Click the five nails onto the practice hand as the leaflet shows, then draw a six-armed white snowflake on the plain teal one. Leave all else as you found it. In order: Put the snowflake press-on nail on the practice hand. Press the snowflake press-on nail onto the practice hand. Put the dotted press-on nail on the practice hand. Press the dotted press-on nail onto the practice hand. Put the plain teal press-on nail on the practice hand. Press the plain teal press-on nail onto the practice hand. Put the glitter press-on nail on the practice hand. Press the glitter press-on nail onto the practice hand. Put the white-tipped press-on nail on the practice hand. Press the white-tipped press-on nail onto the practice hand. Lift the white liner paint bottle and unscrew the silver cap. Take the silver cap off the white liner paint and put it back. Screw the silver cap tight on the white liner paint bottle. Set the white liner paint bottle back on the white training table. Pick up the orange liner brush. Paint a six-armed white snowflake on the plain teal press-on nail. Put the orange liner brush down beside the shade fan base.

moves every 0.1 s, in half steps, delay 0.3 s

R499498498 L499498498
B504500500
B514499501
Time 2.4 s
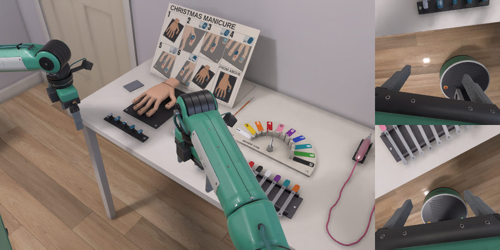C541 R506665388500600500558500418110e531621300 L411666448501600500558500419110e319625458

B527499503
B539498504
L504500500 B548498505
R501500497 B553498506
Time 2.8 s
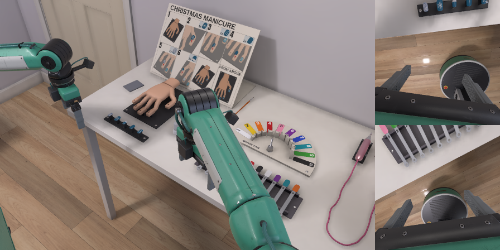C541 R508664390500600500558500418110e533621301 L413666449501600500559500419110e321625459

B553498506
B550498505
B543498504
B533499503
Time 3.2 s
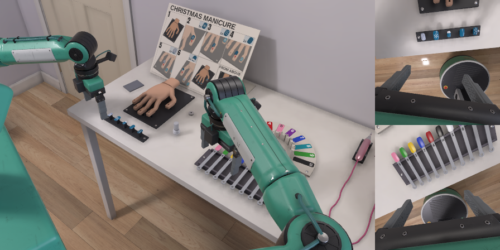C541 R525665404500600500559500419110e549621314 L429666462501600500560500420110e335625469

B520499502
hold
hold
hold
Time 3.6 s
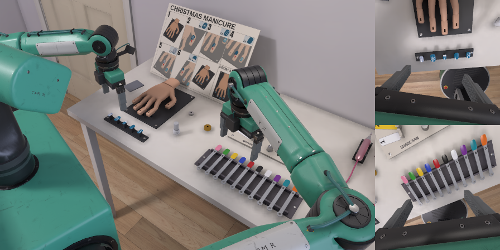C541 R538665415499600499560500420110e564621326 L441667471501600500561500420110e347625478

hold
hold
hold
hold
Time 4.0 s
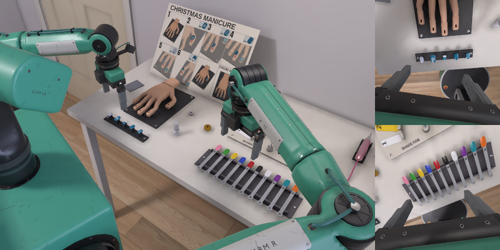C541 R538664415500600500560500420110e566621327 L441666471501600500561500421110e349625479

hold
hold
R495500498500502504500
R487500498502504508500
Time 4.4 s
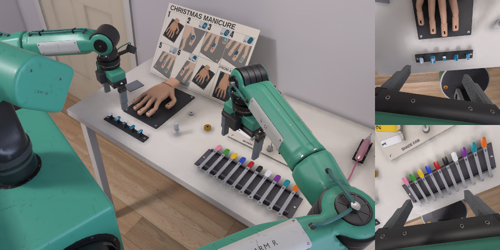C541 R538665415500600500560500420110e566621327 L441666471501600500561500421110e349625479

R480502497502506512500e501502497
R473500497502508517500e502500495
R466498496503510521500e503510494
R459498495503512526500e504512491 Le503494501
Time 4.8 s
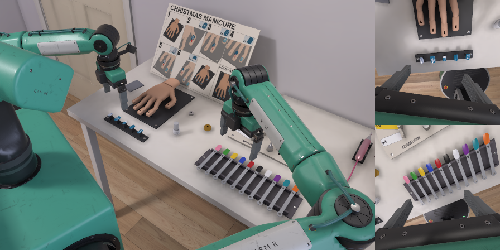C541 R536665415496600500559503419110e566622327 L441666471501600500561500421110e349625479

R454496495502516533500e504514491
R448492497500518537500e505516488 Le505510502
R443482497500522541500e507512487
R438480495498524547500e507516483
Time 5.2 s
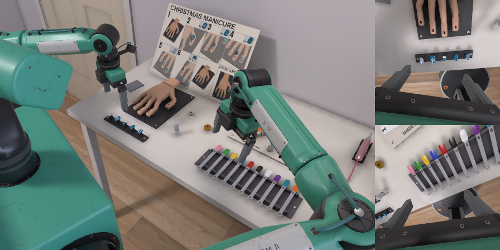C541 R529665415480598503550513415110e566623325 L441667471501600500561500421110e349624479

R437466498496528550500e507514483
R438458500493530554500e506520481 Le505500502
R439446501490532560500e506520481
R444436501485534565500e506522478 Le503494501
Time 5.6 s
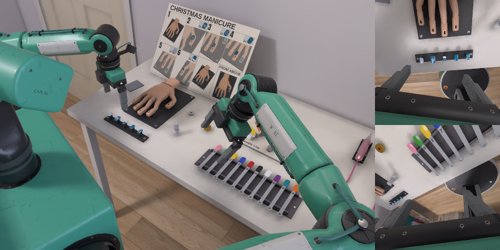C541 R516662415451587508529525408110e567626322 L441666471501600500561500421110e349625479

R454426503482536567500e505526479
R464414509477536570500e504526475
R478408510471538575500e504526477
R494404515465536578500e504526470
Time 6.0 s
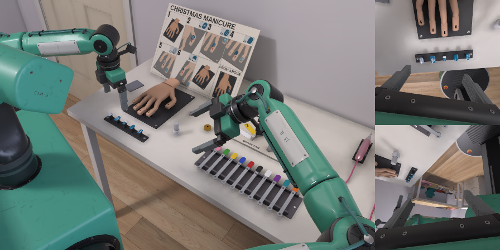C541 R504650416422560517495521402110e569629317 L441666471501600500561500421110e349626479

R511402517462536580500e504524470
R528400521458534585500e504524466
R546406525452532588500e502526471
R564416533447530591500e502526470
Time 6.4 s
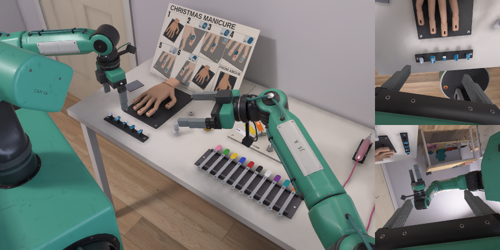C541 R501631419407518532466488407110e570633312 L441666471501600500561500421110e349625479

R574438551438532595500e500522479
R564470572431532590500e499510498
R547508586429530578500e497506515
R530536588429530566500e497496527
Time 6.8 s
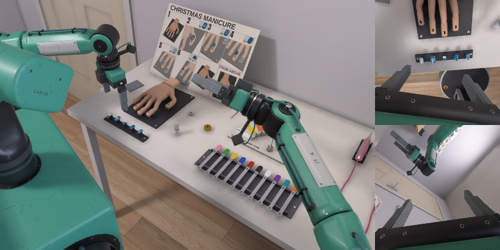C541 R512613426419477555471435430110e570637305 L441666471501600500561500421110e349625479

R522558582429530562500
R519578572428532560500
R516592558428532556500
R513604541427534554500
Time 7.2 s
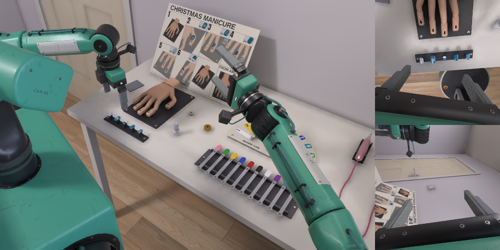C541 R521616444449476583507403476110e570638307 L441666471501600500561500421110e349625479

R511610524429536550500
R513610507431540549500e495484528
R519600489429544550500e495468528
R530576472431548554500e496454523
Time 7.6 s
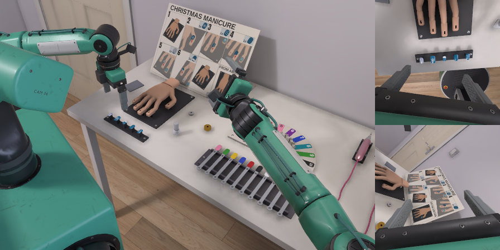C541 R525636455475508596546413520110e569635313 L441666471501600500561500421110e349625479

R535548460437550555500e500450512
R536520453445550553500e500446504 Le504504503
R528500448452548549500e498442501
R520496441453546547500e497446499
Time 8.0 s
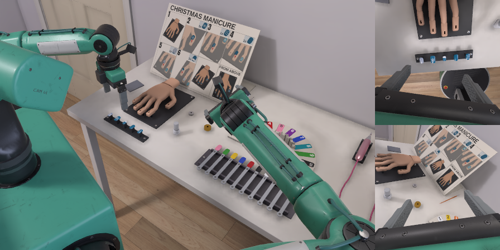C541 R530655452494549587582453532110e568630318 L441667471501600500561500421110e349625479

R511496437452546545500e496456502
R507500437451546540500e495464507
R505512438451544531500e493474515
R506522444452542521500e493486520
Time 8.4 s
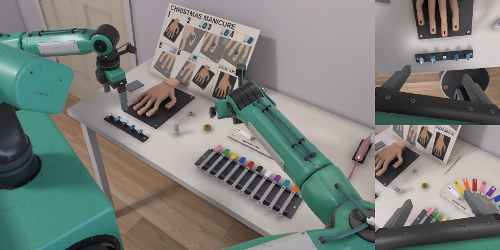C541 R535656441498576565600495508110e568619318 L441666471501600500561500421110e349626479

R507524451458538514500e493498524
R507522455462534509500e493502524
R506520458464530506500e494506522
R507516462470528503500e494506522
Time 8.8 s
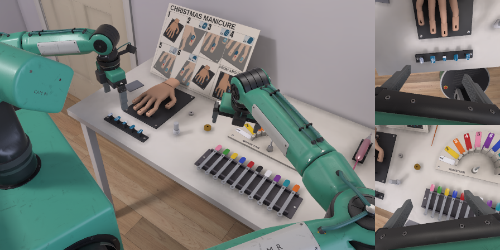C541 R536659429497593537596513474110e567613320 L441666471501600500561500421110e349625479

R504512466473524501500e494506519
R502510471478520501500
R503506476481516499500
R503502480486512499500
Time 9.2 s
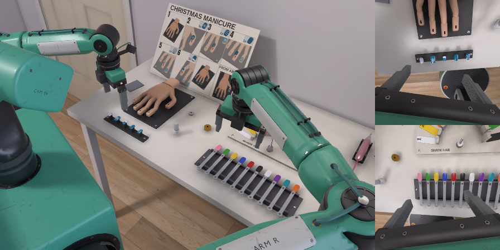C541 R538663420499599514587508451110e566614323 L441666471501600500561500421110e349625479

R501500486490508499500
R500500491e498506508
R499500494498502501500e500512504
hold
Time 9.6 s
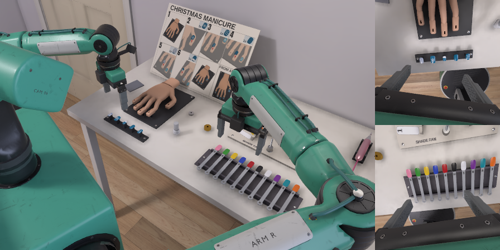C541 R538665416500600502581501441110e565613326 L441666471501600500561500421110e349625479

hold
hold
hold
hold
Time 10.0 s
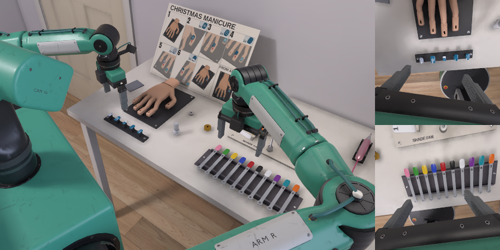C541 R538665415500600500580500440110e565614326 L441666471501600500561500421110e349625479

R501496497
R500496496
hold
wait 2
L503502510500484500500
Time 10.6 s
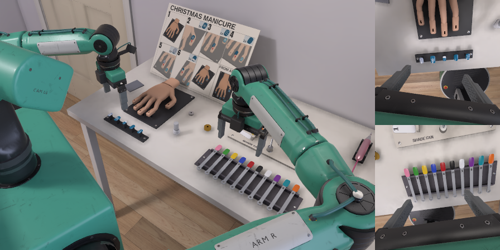C541 R538665415500600500580500440110e565614326 L441666471501600500561500421110e349625479

L505506522501468502500
L505510527501464502500
L507512526500466500500
L507522526500478500500
L507528526
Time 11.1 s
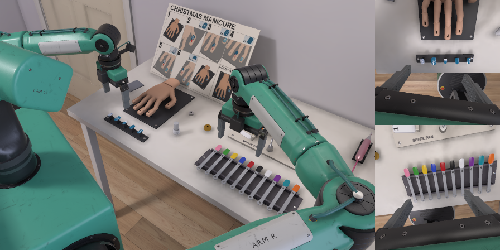C541 R538665415500600500580500440110e565614326 L442667474500600500569500428110e349625480

L504520516
hold
hold
hold
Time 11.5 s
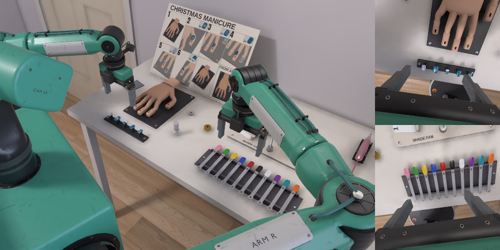C541 R538665415500600500580500440110e565614326 L443672480500600500580500440110e351626480

hold
hold
L500496496
hold
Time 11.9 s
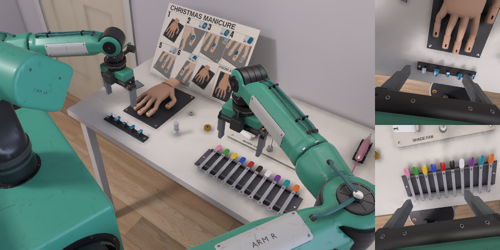C541 R538665415500600500580500440110e565614326 L443673481500600500580500440110e351626480

L500496496
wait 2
L493508488500500500460
L486520478500502500460
L479536470500502500460
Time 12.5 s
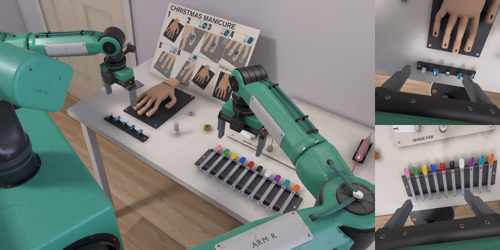C541 R538665415500600500580500440110e565614326 L443673480500600500580500440110e351626480

L477544467500500500460
L482542476500498500460
L491532487500500500480
L497518495
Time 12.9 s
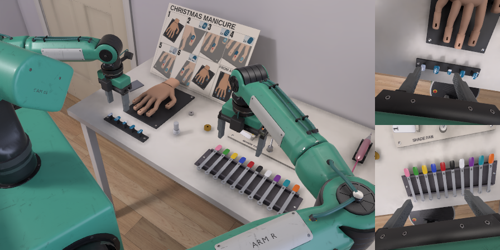C541 R538665415500600500580500440110e565614326 L440679476500600500579500439056e348626479

hold
hold
hold
L499508498
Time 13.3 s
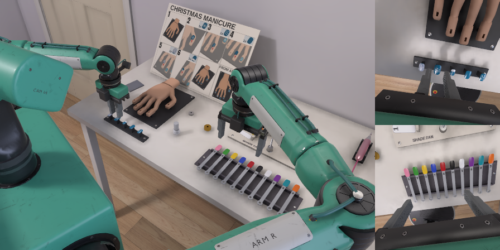C541 R538665415500600500580500440110e565614326 L439685474500600500579500439025e346627477

L499518498
L499522498
L499518498
hold
hold
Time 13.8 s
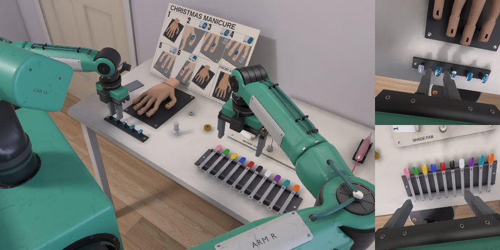C541 R538665415500600500580500440110e565614326 L438687474500600500580500439025e346627477

L501498497
L501498497502500499497
hold
L499498498500500500497
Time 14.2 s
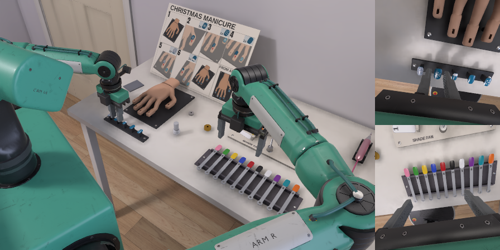C541 R538665415500600500580500440110e565614326 L438689474500600500580500439025e346628477

hold
L499498498500500500497
hold
L501498497500500500497
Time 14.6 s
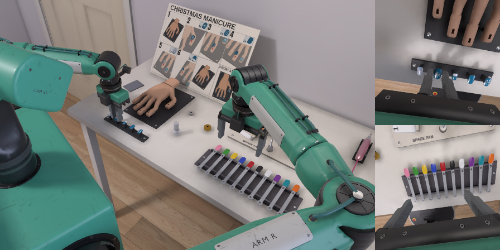C541 R538665415500600500580500440110e565614326 L438689474500600500580500439019e346628477

hold
hold
hold
L499492498
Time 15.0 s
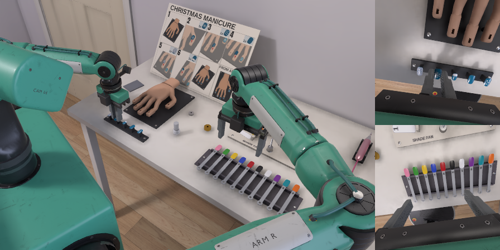C541 R538665415500600500580500440110e565614326 L439689474500600500579500439015e346628477

L499484498
L499470498
L501456497
L516448505
L544454514
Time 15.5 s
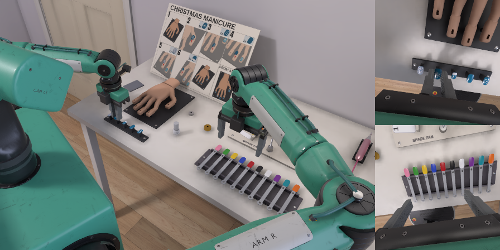C541 R538665415500600500580500440110e565614326 L438688474500600500579500439015e346628477

L573468526
Re499504503 L593484536e594504542
L602494540e604504539
L606496540502500499500e605506534
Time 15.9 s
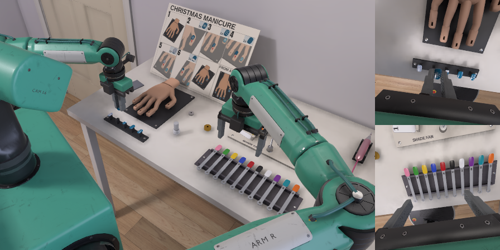C541 R538665415500600500580500440110e565614326 L445678476500600500579500439015e350627480

L604498539e606508526
L601498538e605504520
L586500533e589502513
L565500523
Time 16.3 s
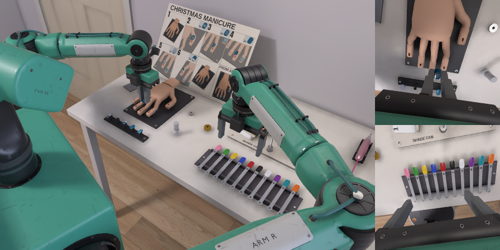C541 R538665415500600500580500440110e565614326 L466677485500600500580500439015e370628488

L537500514
L515500506
hold
hold
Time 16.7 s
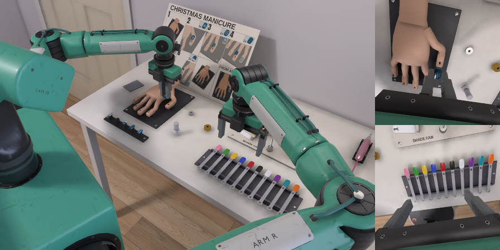C541 R538665415500600500580500440110e565614326 L482677492500600500580500439015e388629491

hold
L501516497
L501534497
L501538497
L501528497
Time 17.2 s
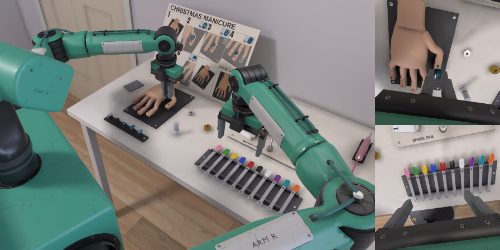C541 R538665415500600500580500440110e565614326 L483677492500600500579500439015e390629491

L499518498
L498514496
L499512498
L501510497
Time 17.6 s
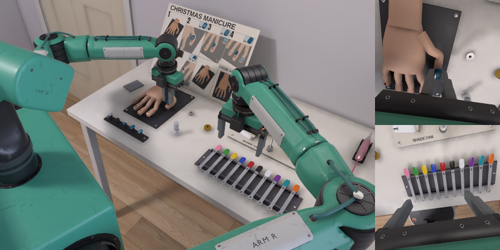C541 R538665415500600500580500440110e565614326 L484684492500600500579500439015e390632491

hold
hold
L501498497500500500506
L500496496
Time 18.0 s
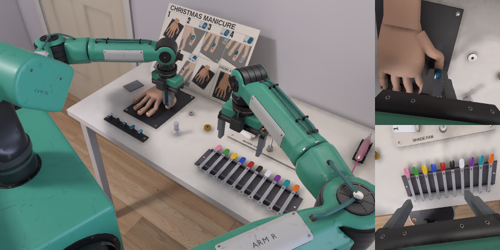C541 R538665415500600500580500440110e565614326 L484687492500600500580500439015e390633491

hold
L498492496
L502484495
L507476492
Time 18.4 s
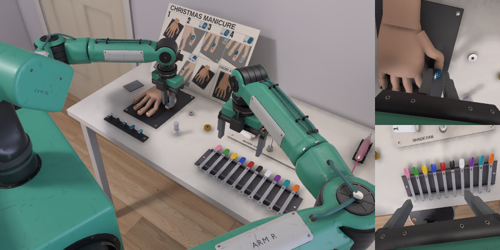C541 R538665415500600500580500440110e565614326 L484687492500600500580500439021e390633491

L508480493
hold
hold
L498498496500500500497
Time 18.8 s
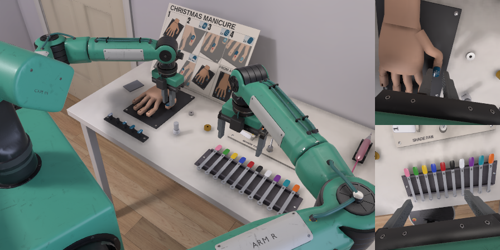C541 R538665415500600500580500440110e565614326 L484685491500600500580500439021e391632491

L498498496500500500496
L499498498500500500497
hold
L501498497500500500497
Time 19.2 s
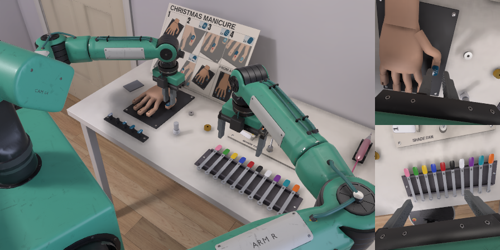C541 R538665415500600500580500440110e565614326 L485684491500600500580500439018e391632491

hold
L499498498502500499497
L499498498
L498498496500500500497
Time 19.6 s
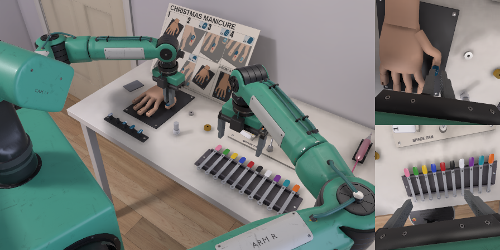C541 R538665415500600500580500440110e565614326 L485684491500600500580500439012e391632491

hold
L501498497500500500506
L501506497
L499516498
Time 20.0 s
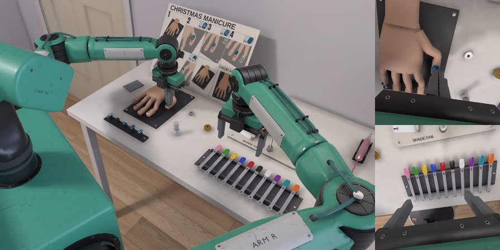C541 R538665415500600500580500440110e565614326 L484684491500600500580500439000e391632491

L499520498
L499518498
L499518498
L499516498
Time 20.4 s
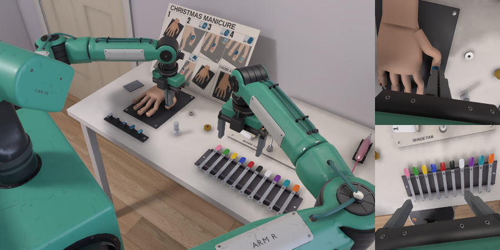C541 R538665415500600500580500440110e565614326 L485686491500600500580500439002e391633491

L499508498
L499502498
L499500498
R499496498
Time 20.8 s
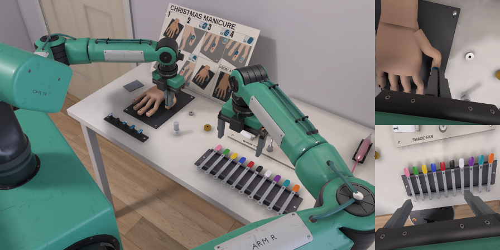C541 R538665415500600500580500440110e565614326 L485686491501600501580500439002e391633491

hold
hold
L496478493500500500520e498488501
L488460482e494478501
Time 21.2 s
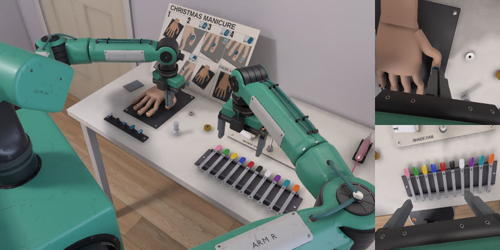C541 R538665415500600500580500440110e565614326 L485686491500600500580500439002e391633491

L467464452
L445484421
L432496405
L430498402
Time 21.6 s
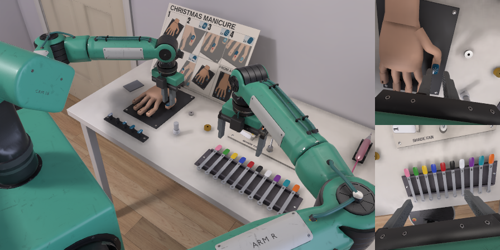C541 R538665415500600500580500440110e565614326 L484683490500600500580500439022e390631491

L434500404
L439502410
L454512432
L470522457
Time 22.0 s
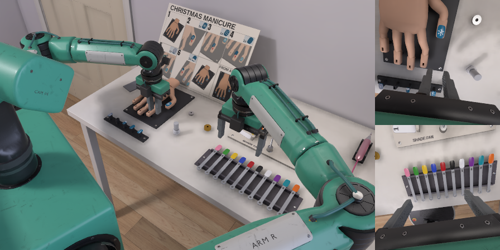C541 R538665415500600500580500440110e565614326 L471681472501600500580500439022e379630489

L487516480
L495506491
hold
hold
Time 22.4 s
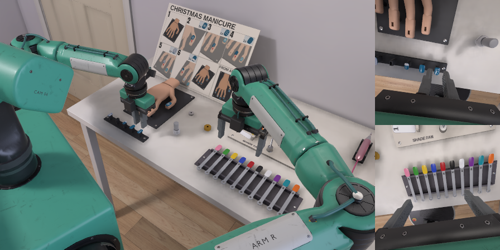C541 R538665415500600500580500440110e565614326 L461684458501600500580500439022e373631488

L501508497e501498502
L501520497e503502501
L501522497e507504501
L501518497
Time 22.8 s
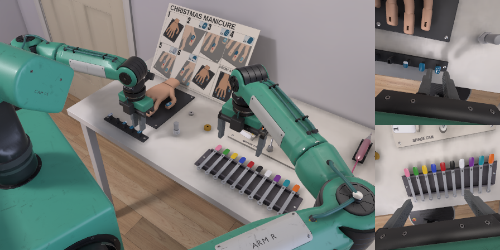C541 R538665415500600500580500440110e565614326 L460685457500600500580500439022e373632488

L499508498
hold
hold
L501498497502500499497
